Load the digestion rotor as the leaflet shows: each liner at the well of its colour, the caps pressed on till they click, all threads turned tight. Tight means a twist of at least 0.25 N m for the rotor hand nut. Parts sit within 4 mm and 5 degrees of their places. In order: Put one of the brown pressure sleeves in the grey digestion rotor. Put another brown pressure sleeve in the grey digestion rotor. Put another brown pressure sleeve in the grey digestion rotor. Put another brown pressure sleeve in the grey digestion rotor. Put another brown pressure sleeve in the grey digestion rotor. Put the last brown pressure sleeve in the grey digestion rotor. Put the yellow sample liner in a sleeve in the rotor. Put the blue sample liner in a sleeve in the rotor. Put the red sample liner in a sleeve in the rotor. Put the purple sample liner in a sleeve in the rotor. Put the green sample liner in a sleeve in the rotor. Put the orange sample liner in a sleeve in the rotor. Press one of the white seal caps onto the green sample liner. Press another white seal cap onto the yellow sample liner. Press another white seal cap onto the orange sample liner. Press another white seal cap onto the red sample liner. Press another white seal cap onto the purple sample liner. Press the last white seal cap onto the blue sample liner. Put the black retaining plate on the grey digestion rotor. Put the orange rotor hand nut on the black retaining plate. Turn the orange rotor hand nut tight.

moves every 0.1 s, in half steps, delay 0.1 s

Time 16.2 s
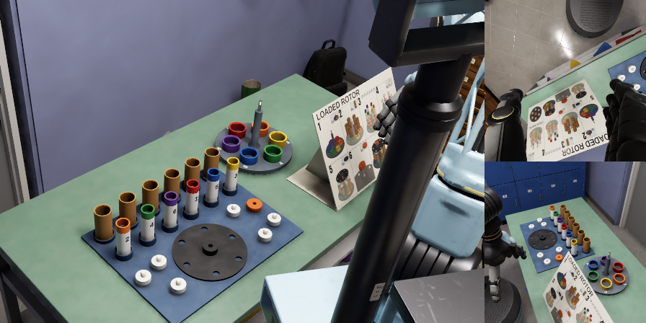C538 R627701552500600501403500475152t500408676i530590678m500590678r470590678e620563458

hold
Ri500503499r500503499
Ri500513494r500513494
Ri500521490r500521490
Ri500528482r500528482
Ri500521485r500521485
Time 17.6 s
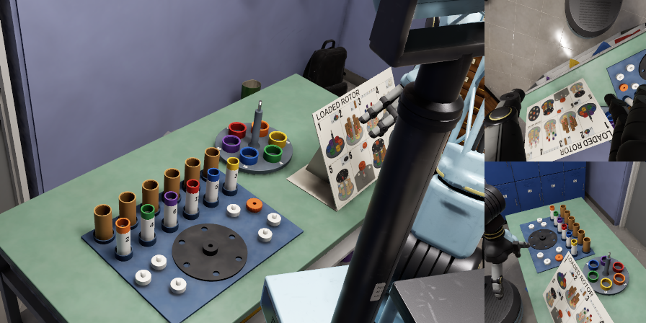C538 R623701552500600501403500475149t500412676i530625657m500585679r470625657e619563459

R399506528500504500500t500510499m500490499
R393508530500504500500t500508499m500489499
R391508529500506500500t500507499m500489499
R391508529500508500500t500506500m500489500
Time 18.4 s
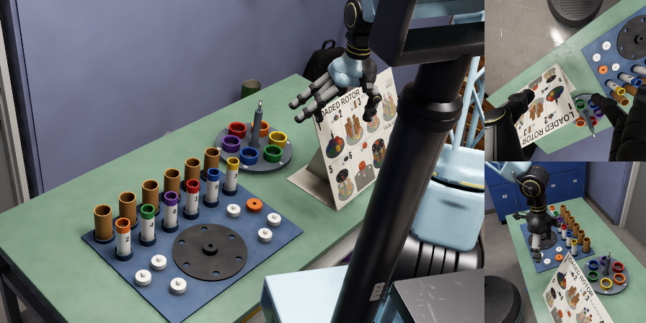C538 R579704564501600500401501484104t500431676i530625657m500558678r470625657e604567472

R391510529500506502500t500509500m500489500
R393510530500506502500t500509500m500495500
R393508530502508500500t500509500m500496500
R391508529502508500500t500509500
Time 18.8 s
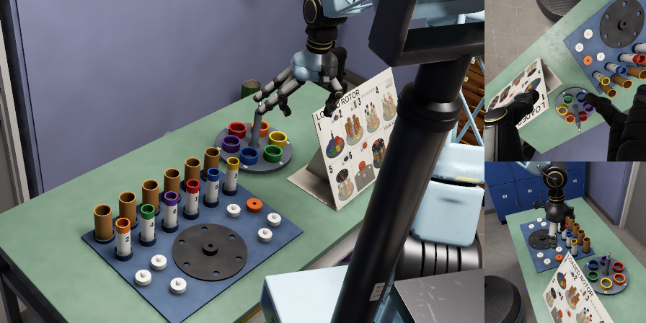C538 R556706570500600499401500489085t500440676i530625657m500548678r470625657e595572481

R389508529502508500500t500509500
R393508530500508500500t500499500m500497500
R393512530500508502500t500506500i500498502m500487499r500498502
R391516529502508502500t500501500i500500499m500500501r500500499
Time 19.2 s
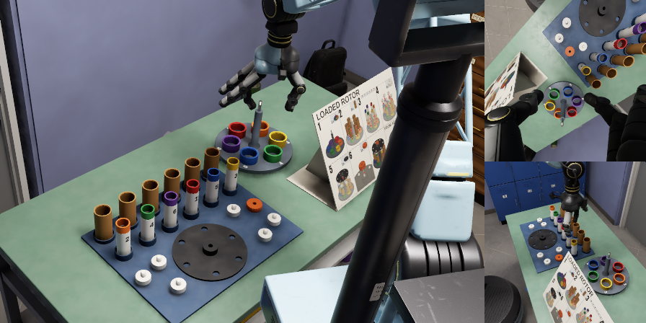C538 R533708576501600499400501496076t500446676i530625657m500545678r470625657e583579489

R395526528502508500500t500505500
R399540526502508500500m500507501
R411560525502506500500t500503500i500505496r500505496
R428580521502506502500i500505496r500505496
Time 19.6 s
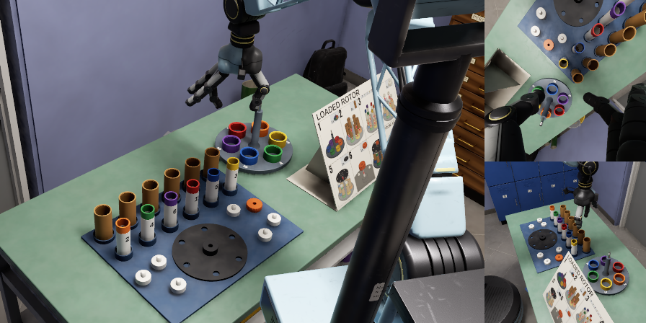C538 R511715582501600500400501502072t500450676i530620661m500545679r470620661e570589498

R448596515502504502500
R467604509502504500500
R483598504
R496582502
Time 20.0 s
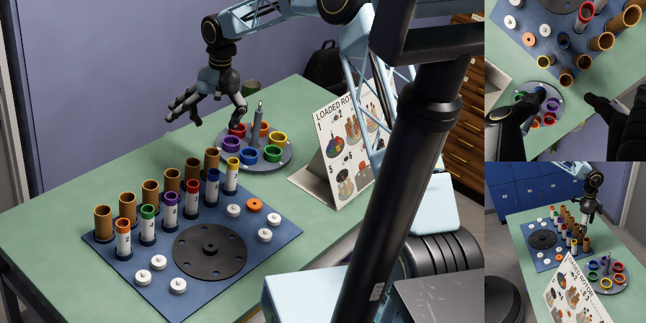C538 R500735585501600499400501506072t500451676i530625657m500546679r470625657e560602507

R502558500
R502538498
R500524498
R502514500
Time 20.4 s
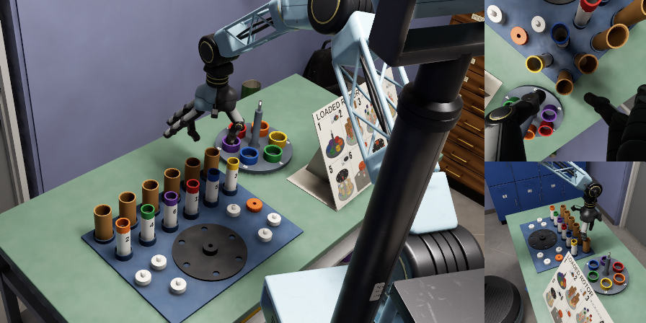C538 R500746585501600500400501505072t500451676i530625657m500546679r470625657e557609510

R502506500
R502502500
hold
R500500500
Rm500499500
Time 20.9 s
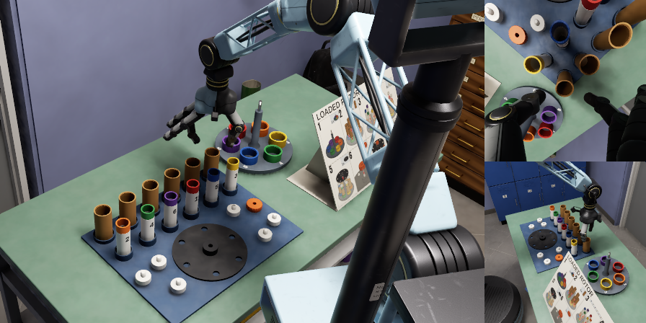C538 R500748585500600500400500505072t500451676i530625657m500546679r470625657e557610511

R500508500t500504500m500496500
R502518498500500502500t500505500m500495500
R502532498t500505500m500495500
R502544498t500505500m500494500
R500544500t500505500m500494500
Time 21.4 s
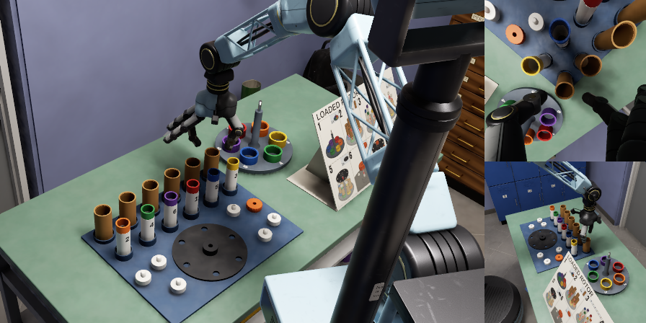C538 R500751585500600500400500505064t500455676i530625657m500542679r470625657e557612512

R500534500t500505500m500494500
R502522500t500505500m500494500
R500516500t500505500m500494500
R500508500t500506500m500494500
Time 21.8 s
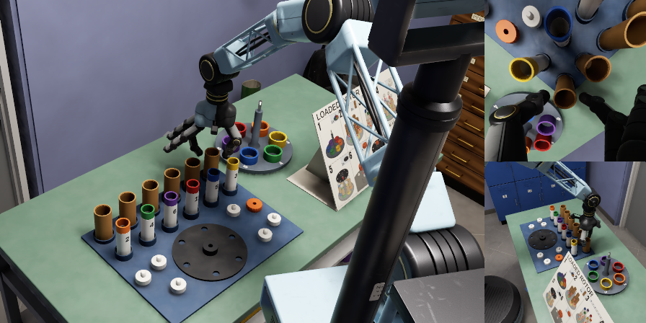C538 R501759585500600500400500505053t500460676i530625657m500536679r470625657e556617514

Rt500506500m500494500
Rt500506500m500494500
R500500500t500506500m500494500
Rt500502499m500497499
